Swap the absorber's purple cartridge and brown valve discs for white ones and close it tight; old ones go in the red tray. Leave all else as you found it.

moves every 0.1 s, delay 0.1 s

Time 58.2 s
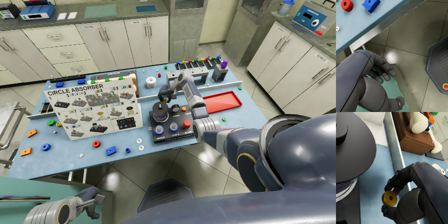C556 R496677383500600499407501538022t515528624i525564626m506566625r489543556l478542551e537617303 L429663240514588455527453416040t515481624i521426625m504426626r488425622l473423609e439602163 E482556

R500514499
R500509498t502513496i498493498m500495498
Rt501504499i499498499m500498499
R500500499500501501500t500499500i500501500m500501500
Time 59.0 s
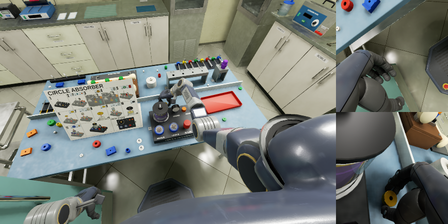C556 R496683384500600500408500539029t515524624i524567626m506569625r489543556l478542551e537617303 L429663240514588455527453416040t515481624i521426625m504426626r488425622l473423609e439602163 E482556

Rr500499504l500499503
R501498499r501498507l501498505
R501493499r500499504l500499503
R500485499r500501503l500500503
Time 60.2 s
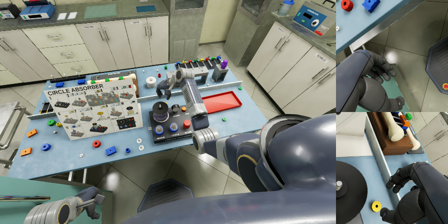C556 R494650375500600501422500563036t515522624i524572626m506572625r490540566l479539559e537626290 L429663240514588455527453416040t515481624i521426625m504426626r488425622l473423609e439602163 E482556

R492470465499516500500m500500501
R492478465500516500500m500500501
R494488468500516500500
R495497474499515500500
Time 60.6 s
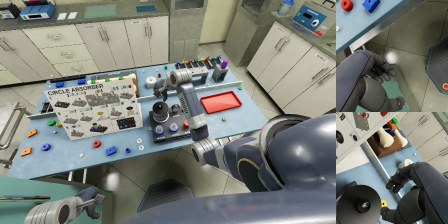C556 R490639360500600501440500580034t515523624i524571626m506572625r490540566l478539559e536629281 L429663240514588455527453416040t515481624i521426625m504426626r488425622l473423609e439602163 E482556

R497505484499512500500
R499508492500508500500
R500505497500504500500
hold
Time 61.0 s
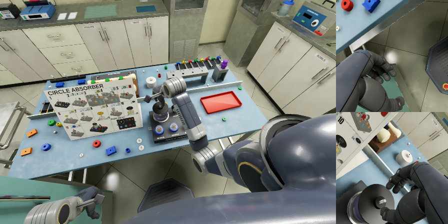C556 R489641354500600500453500588034t515522624i524571626m506572625r490540566l478539559e537631277 L429663240514588455527453416040t515481624i521426625m504426626r488425622l473423609e439602164 E482556

hold
R501500499
R501501499
R501506499
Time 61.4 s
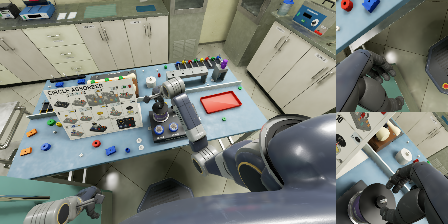C556 R489641354500600500454500589034t515522624i524571626m506572625r490540566l478539559e537631276 L429663240514588455527453416040t515481624i521426625m504426626r488425622l473423609e439602164 E482556

R502511499
R502515499
R502515499
R501511499
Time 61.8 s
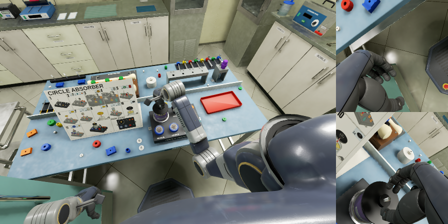C556 R489647354500600500454500589034t515522624i524571626m506572625r490540566l478539559e538632274 L429663240514588455527453416040t515481624i521426625m504426626r488425622l473423609e439602164 E482556

R501507499t500504500i500495500m500496500
R500504499500501500500i500494500m500495500
Rt500504500i500494500m500495500
R501500499t500504500i500494500m500495500
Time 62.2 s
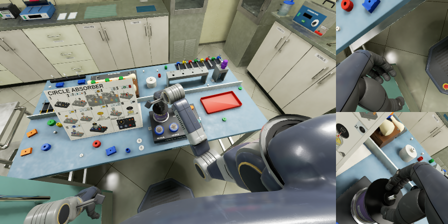C556 R489649355500600500454500589027t515526624i524567626m506568625r490540566l478539559e538632273 L429663240514588455527453416040t515481624i521426625m504426626r488425622l473423609e439602164 E482556

Ri500494500m500495500
Rt500499500i500494500m500495500
Rt500502499i499497499m500499499
Rt501508498i499496498m500497498r500501499l501500499
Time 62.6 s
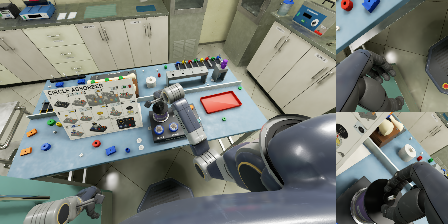C556 R489649355500600500454500589021t515527624i524562626m506564625r490540566l478539559e539632273 L429663240514588455527453416040t515481624i521426625m504426626r488425622l473423609e439602164 E482556

Rt501514497i499494498m500495498r500500497l501500497
Rt501515497i499493498m500494498
Rt501512497r500500497l501501497
R501499499t500508498i499495498m500495498r500500497l501501497
R501492499r500500497
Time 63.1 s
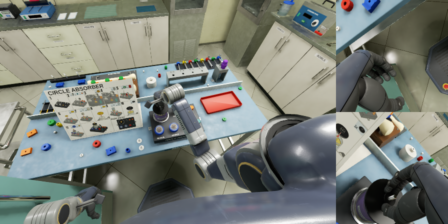C556 R489649354500600500454500589019t516529624i524562626m506564625r490540562l479539556e538632273 L429663240514588455527453416040t515481624i521426625m504426626r488425622l473423609e439602164 E482556

R501484499r500500497l500500498
R501475499t500510497i499494498r500501497l500500498
R501471500500499500500t500509498i499495499
R505472505500495500500r500501498l500501498
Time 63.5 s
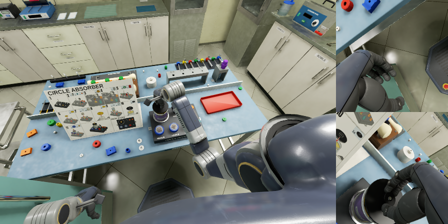C556 R489642354500600500454500589019t515529624i524562625m507564625r490540558l479540553e537631277 L429663240514588455527453416040t515481624i521426625m504426626r488425622l473423609e439602163 E482556

R510475513500492501500
R519479525500489501500t501509498r499501499
R526483535500487500500
R530493540500486500500r500501499l500501500
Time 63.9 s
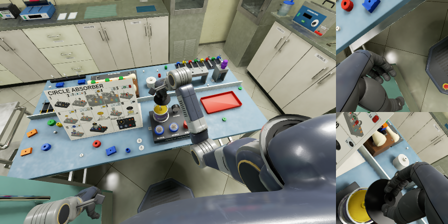C556 R495632363500600500443500582019t515528624i524562625m507564625r490541557l479541551e536626289 L429663240514588455527453416040t515481624i521426625m504426626r488425622l473423609e439602164 E482556

R529506539500486500500t501511497m499494498r500501499
R527521535501486500500t501513496i498494498m499493497r500501499
R523533530501487500500
R518542523501487500500
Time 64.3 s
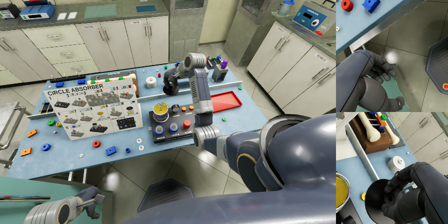C556 R507637379500600499427501568019t515529624i524562625m506564625r490542556l478542551e539621298 L429663240514588455527453416040t515481624i521426625m504426626r488425622l473423609e439602163 E482556

R513548517501486500500
R509552511501486500500
R507552507501487500500
R504550504501487500500
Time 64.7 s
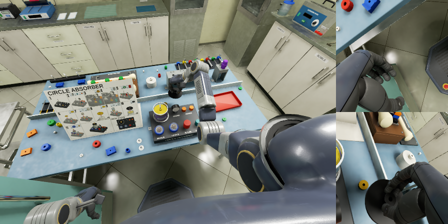C556 R512658386500600499414500551019t515529624i523562625m506564625r490542556l478542551e542619301 L429663240514588455527453416040t515481624i521426625m504426626r488425622l473423609e439602163 E482556

R502544502501489500500
R501535500500493500500
R501526499500497500500
R500517498501499500500
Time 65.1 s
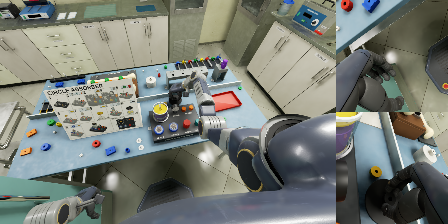C556 R513676387500600499408500539019t515529624i523562625m506564625r490542556l478542551e543616305 L429663240514588455527453416040t515481624i521426625m504426626r488425622l473423609e439602163 E482556

R500510499t501510498i500495499m500495499
Rt500503499i500498499m500498499
Rt500499500i500501500m500501500
Rt500498500i499502500m500502500
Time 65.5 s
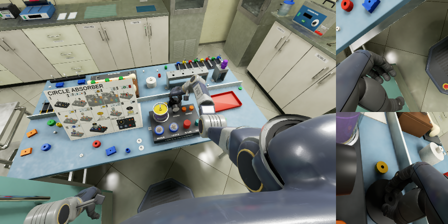C556 R513680387500600500408500539021t515527624i524562625m506564625r490542556l478542551e543616305 L429663240514588455527453416040t515481624i521426625m504426626r488425622l473423609e439602163 E482556

Rt500497500i499504500m500503500
Rt500496500i500505500m500504500
Rt500496500i500509500m500505500r500500503l501498502
Ri501509500r500499504l501497503
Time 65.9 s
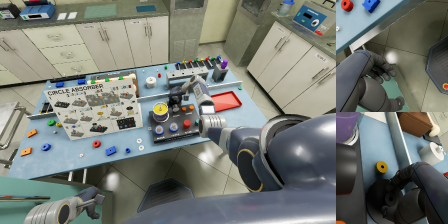C556 R513680387500600500408500539030t515524624i523568625m506569625r490542557l478541552e543616305 L429663240514588455527453416040t515481624i521426625m504426626r488425622l473423609e439602163 E482556

Rm501502500r500498507l500498505
Rr500500504
R500498499i500499500r500500503l500500503
R500492499i500497500m500501500r500500502
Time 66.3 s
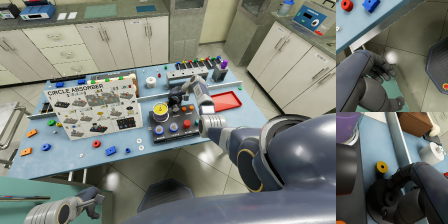C556 R513680387500600500408500539035t515522624i524574625m506571625r490541563l478539557e543616305 L429663240514588455527453416040t515481624i521426625m504426626r488425622l473423609e439602163 E482556

R500485498500501500500r500500502l501500502
R499474496500503500500r500500502
R496464493500506500500l500500502
R492458487500511500500r500499501l500500501
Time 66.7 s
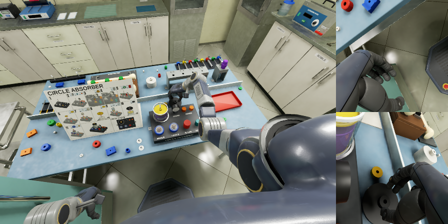C556 R512669386500600500410500543034t515522624i524571625m506572625r490541565l479539559e542619301 L429663240514588455527453416040t515481624i521426625m504426626r488425622l473423609e439602163 E482556

R487457481499514500500t500503500i500496500m500496500
R483460475499516500500t500504500i500495500m500495500
R480463471500516500500
R478468467500516500500t500503500
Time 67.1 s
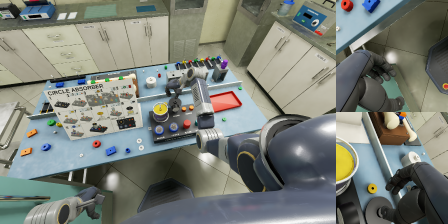C556 R505652376500600500422500563026t515526624i524567625m506567625r490540566l479539559e540626291 L429663240514588455527453416040t515481624i521426625m504426626r488425622l473423609e439602163 E482556

R476472465500516500500t501509498i499496499m500496498r500500498l500501498
R475479464500516500500t500501500i500499500m500498500r499500500l501500500
R476485465499516500500i500501501m500501501r500500501
R479494470499517500500i500502501m500502501l500500501
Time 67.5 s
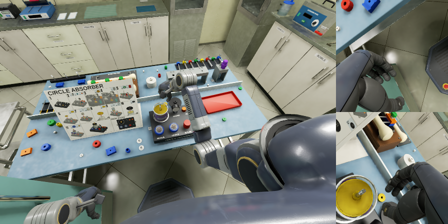C556 R494643361500600500440500580022t515529624i524565625m506565625r490540566l479539559e538630280 L429663240514588455527453416040t515481624i521426625m504426626r488425622l473423609e439602164 E482556

R484502476500516500500i500501500
R491508485500512501500
R496509493500509501500
R499506497
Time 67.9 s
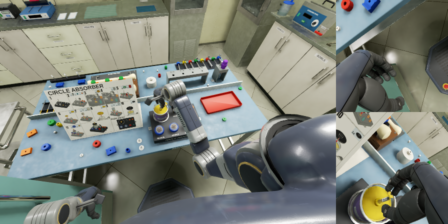C556 R489645354500600500456500590024t515527624i524566625m506566625r490540566l478539559e538632274 L429663240514588455527453416040t515481624i521426625m504426626r488425622l473423609e439602164 E482556

hold
hold
hold
R501506500
R501513501
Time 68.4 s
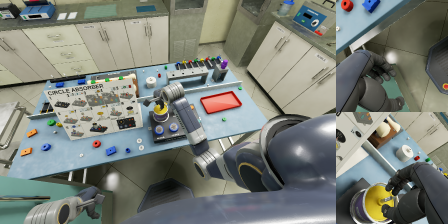C556 R489646354500600500457500590024t515527624i524566625m506566625r490540566l478539559e538632273 L429663240514588455527453416040t515481624i521426625m504426626r488425622l473423609e439602164 E482556

R501516500
R501514499
R501511499
R501507499t500503500i500496500m500496500
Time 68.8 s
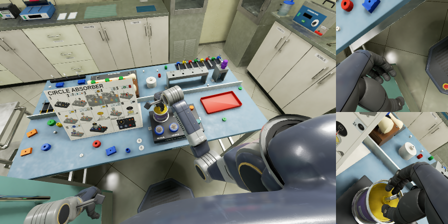C556 R489653354500600500457500590024t515527624i524566625m506566625r490540566l478539559e539633271 L429663240514588455527453416040t515481624i521426625m504426626r488425622l473423609e439602164 E482556

R501503499500501500500t500504500i500495500m500495500
R501501499t500504500i500495500m500495500
Rt500503500i500495500m500495500
R500501499t500503500i500495500m500495500
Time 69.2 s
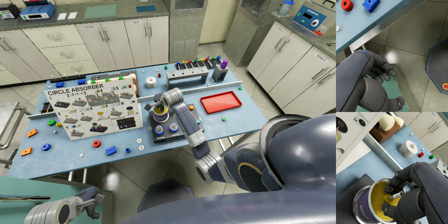C556 R489654355500600500458500591015t515531624i524561625m506561625r490540566l478539559e539633271 L429663240514588455527453416040t515481624i521426625m504426626r488425622l473423609e439602164 E482556

Rt500503500i500494500m500495500
Rt500499500i500494500m500500499
Rt500501500i500499500m500499500
Rt500506499i499499499m500497499r500500499l501500499
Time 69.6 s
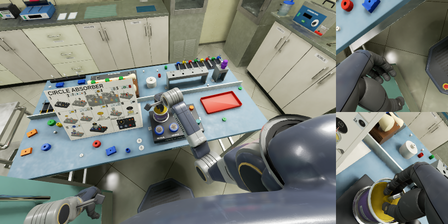C556 R489654355500600500458500591012t515531625i524556626m506559625r490540566l478539559e539633271 L429663240514588455527453416040t515481624i521426625m504426626r488425622l473423609e439602164 E482556

Rt501508498i499499499m500496499r500500497l501500497
Rt501508498i499497499m500495498
R501500499r500500497l500500497
R501494499r500500497
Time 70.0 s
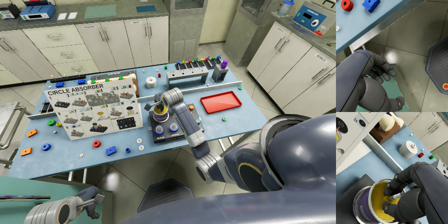C556 R489654355500600500458500591010t515533624i524556626m507558626r490540563l479539557e539633271 L429663240514588455527453416040t515481624i521426625m504426626r488425622l473423609e439602164 E482556

R501485499r500500497l500501498
R501474499
R500469499
R499471498500499500500r500501498l500501499
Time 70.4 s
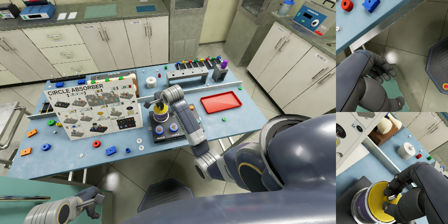C556 R489646354500600500458500591010t515533624i524556626m507558626r490540560l479540554e537632274 L429663240514588455527453416040t515481624i521426625m504426626r488425622l473423609e439602163 E482556

R496477496500498500500
R487486490500497500500
R477495484500496500500
R467504477500496500500
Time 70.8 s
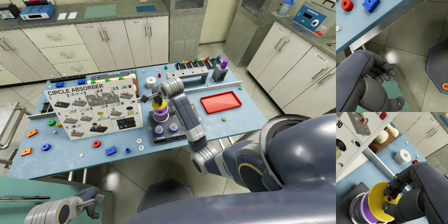C556 R485638352500600500455500589010t515533624i524556626m507558626r490541559l478541553e535631277 L429663240514588455527453416040t515481624i521426625m504426626r488425622l473423609e439602163 E482556

R460511473500496500500
R458517471500496500500
R459521472500496500500
R460523473500497500500
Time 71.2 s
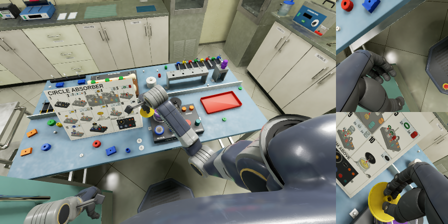C556 R467644341500600500449500586010t515533624i524556626m507558626r490541559l478541553e533631275 L429663240514588455527453416040t515481624i521426625m504426626r488425622l473423609e439602164 E482556

R460525473500497501500
R462527474500496501500
R464530475500496500500
R466533477500496500500
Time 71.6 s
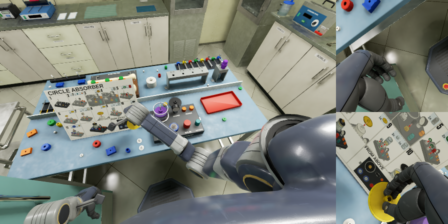C556 R450656330501600500445501583010t515533624i524556626m507558626r490541559l478541553e530630274 L429663240514588455527453416040t515481624i521426625m504426626r488425622l473423609e439602164 E482556

R468535479500496501500
R475537483501497501500
R482537487500497501500
R491531492500498501500
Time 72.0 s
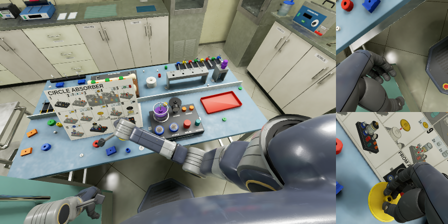C556 R437672322501600500440501580010t515533624i524556626m507558626r490541559l478541553e526629274 L429663240514588455527453416040t515481624i521426625m504426626r488425622l473423609e439602164 E482556

R498524497
R501516499
R501509499t500505499i500498499m499497499r500501500
Rt500502500i500499500m500499500r500501500
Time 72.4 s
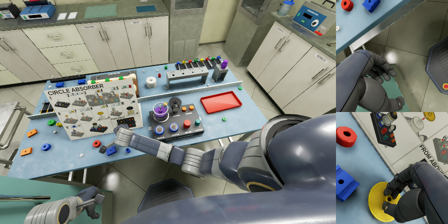C556 R435682320500600500439500580010t515533624i524556626m507558626r490541559l478541553e526630274 L429663240514588455527453416040t515481624i521426625m504426626r488425622l473423609e439602164 E482556

Rt500499500i500501500m500501500r500499500
Rt500498500i500502500m501502500r500499500
Rt500497500i500504500m500504500
Rt500496500i500505500m500505500
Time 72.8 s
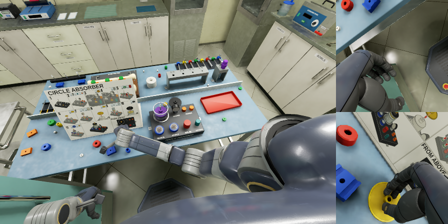C556 R435682320500600500439500580014t515530625i524558626m507560626r490541559l478541553e526630274 L429663240514588455527453416040t515481624i521426625m504426626r488425622l473423609e439602164 E482556

Rt500494500i500508500m500507500r500500502l500500502
Rt500496500r500499504l500500503
Rr500499504l500498505
Rt500501500r500500504l501498503
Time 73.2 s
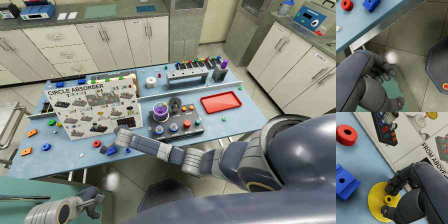C556 R435682320500600500439500580026t515525625i524566626m507567626r491540562l478541556e526630274 L429663240514588455527453416040t515481624i521426625m504426626r488425622l473423609e439602164 E482556

R502499500t500502500r500500502l501499503
Rr500500502
Rl500500501
hold
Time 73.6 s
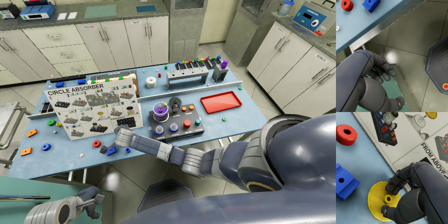C556 R435682321500600500440500580025t515527625i524567626m507567626r491540565l479539560e526630274 L429663240514588455527453416040t515481624i521426625m504426626r488425622l473423609e439602164 E482556

hold
R501492500
R502484500
R506473503500501500500
R512464506500503500500
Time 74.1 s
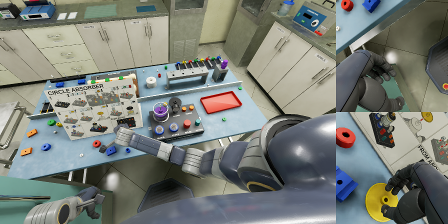C556 R436677321500600500440500580025t515527625i524567626m507567626r491540565l479539560e527630274 L429663240514588455527453416040t515481624i521426625m504426626r488425622l473423609e439602164 E482556

R519459511501505501500
R525459515501506501500t500502500i500498500m499498500
R529460517501506500500
R531461519501507500500
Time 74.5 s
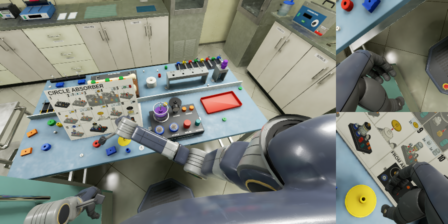C556 R444660326499600501446498584023t515528625i524566626m506566626r491540565l479539560e529630274 L429663240514588455527453416040t515481624i521426625m504426626r488425622l473423609e439602164 E482556

R533464519501507500500
R534466520501507500500
R536469521501507500500
R537471523501507500500
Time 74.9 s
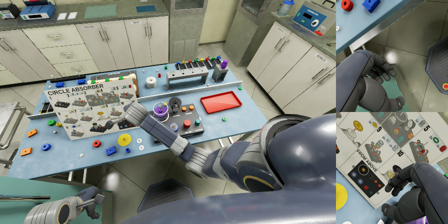C556 R458644335499600503455497589021t515529625i524565626m506565626r491540565l479539560e531631275 L429663240514588455527453416040t515481624i521426625m504426626r488425622l473423609e439602164 E482556

R539474524501507500500
R540478524501508501500
R540486524501508501500
R538495523501507500500
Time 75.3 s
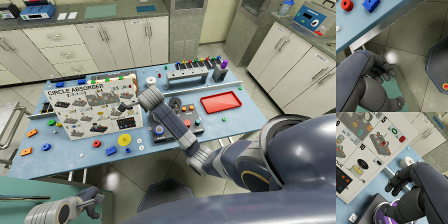C556 R475634346498600505466495594021t515529625i524565626m506565626r491540565l479539560e533630277 L429663240514588455527453416040t515481624i521426625m504426626r488425622l473423609e439602164 E482556

R532508519501507500500
R525518514502507500500
R517526509502507500500
R510529504501506500500
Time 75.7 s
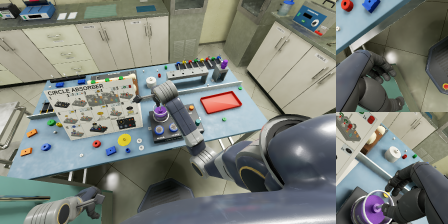C556 R488639353498600506476493597021t515529625i524565626m506565626r491540565l479539560e537632272 L429663240514588455527453416040t515481624i521426625m504426626r488425622l473423609e439602164 E482556

R505524501501505500500
R502516500501504500500
R500508499
hold
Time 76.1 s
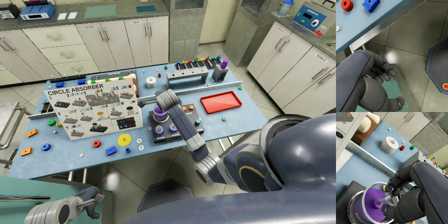C556 R490648355499600507482492598021t515529625i524565626m506565626r491540565l479539560e539633269 L429663240514588455527453416040t515481624i521426625m504426626r488425622l473423609e439602164 E482556

hold
hold
R501503499
R501507499
R501510499
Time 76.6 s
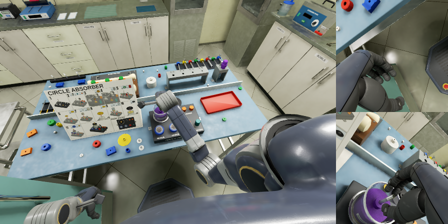C556 R490650354499600507482492598021t515529625i524565626m506565626r491540565l479539560e539633268 L429663240514588455527453416040t515481624i521426625m504426626r488425622l473423609e439602164 E482556

R501511499
R501511499500497500500
R501510499500495500500
R501508499500492500500
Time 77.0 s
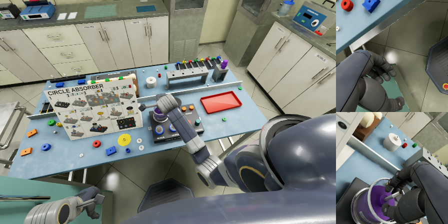C556 R490655354499600507479493598021t515529625i524565626m506565626r491540565l479539560e540633266 L429663240514588455527453416040t515481624i521426625m504426626r488425622l473423609e439602164 E482556

R501506499501489500500
R501504500501486501500
R501503500500484501500
R502503500500483500500
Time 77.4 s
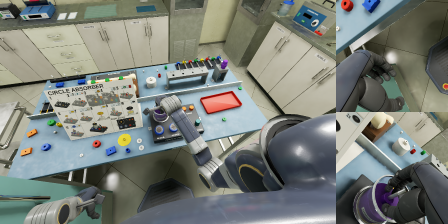C556 R490657354497600507462492592021t515529625i524565626m506565626r491540565l479539560e542634265 L429663240514588455527453416040t515481624i521426625m504426626r488425622l473423609e439602164 E482556

R501503500500483500500m501500500
R501502499500483500500t500499500
R501502500500484500500t500504500i500495500m501500500
R501501500500490500500t500505500i500494500
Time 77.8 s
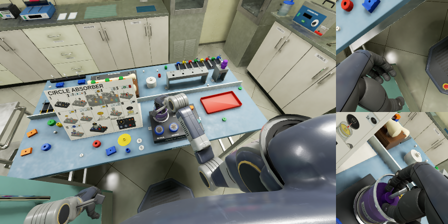C556 R490658354495600507440492580019t515530625i524565626m507564625r491540565l479539560e542634266 L429663240514588455527453416040t515481624i521426625m504426626r488425622l473423609e439602164 E482556

Rt499500500i500493500
Rt500506498i499496498m499496499l500500499
Rt500514495i498494497m499493497r499501498l500500497
Rt502520493i498492496m499491496r500500497l501500497
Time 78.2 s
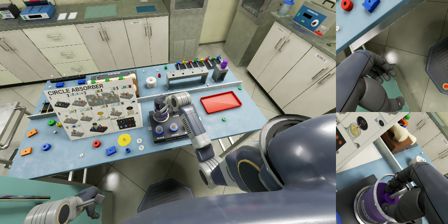C556 R490658355495600506435492576016t515531625i524561626m506562625r491540565l479539559e542633267 L429663240514588455527453416040t515481624i521426625m504426626r488425622l473423609e439602164 E482556

R501501499i498491497r500500497
Ri498490497m500492497r500500497l501501498
Rr500500497l500500498
Rr500500497l500500498
